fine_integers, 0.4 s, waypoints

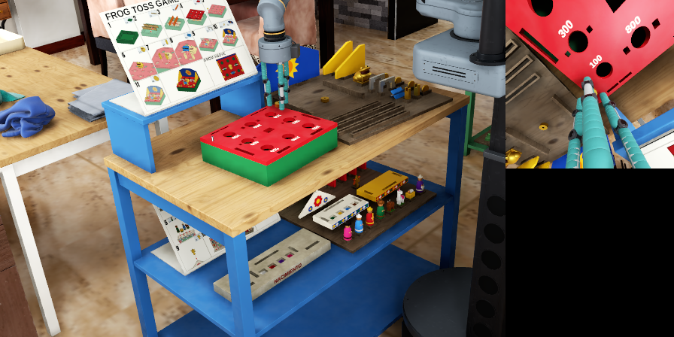R 568 251 96, 0 0 -100, -3 100 0, 44. Base. Camera -751 1486 816, 68 -57 -46, -67 -74 -8
56841,25143,9628,477,-31395,17,4416,0,0,0

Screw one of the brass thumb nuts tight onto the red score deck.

56845,25163,9629,340,-31397,17,21,0,24,-1
